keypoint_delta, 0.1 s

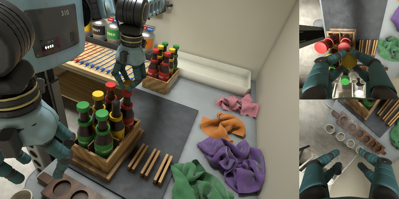R -155 297 189, 0 100 0, 98 0 19, 43, tips 18 -30 131, 19 29 131, -19 29 131, -19 -29 131. L -32 319 513, 0 100 1, 91 0 -42, 4, tips 21 8 129, 19 -12 130, -19 -12 129, -19 13 130. Base. Camera 608, 6 59 81, 99 -11 0

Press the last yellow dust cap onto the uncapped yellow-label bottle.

R500500500504500501495500499i500500500m500500500r500500500 L468505460495499500503499496t498488494i500523488m500522489r500476487 B500500500
